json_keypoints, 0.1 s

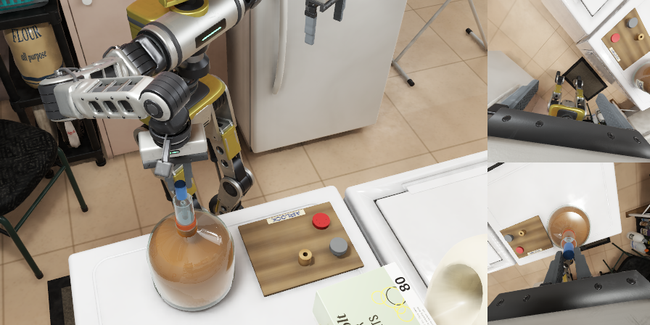R 422 -439 344, 0 0 -100, -65 -76 0, 21. L 395 83 393, 0 0 -100, 0 -100 0, 110. Camera 903 -835 1085, -42 51 -75, 78 63 -1
{"right": {"points": [421.6, -439.1, 464.2, 435.0, -423.1, 344.3, 408.6, -454.2, 344.1]}, "left": {"points": [395.1, 83.1, 512.6, 395.0, 18.1, 392.6, 395.1, 148.1, 392.6]}}

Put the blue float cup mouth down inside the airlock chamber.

{"right": {"points": [421.7, -438.9, 453.0, 433.9, -424.1, 333.1, 410.0, -452.3, 332.9]}, "left": {"points": [395.0, 83.1, 512.8, 394.9, 18.1, 392.8, 395.0, 148.1, 392.8]}}
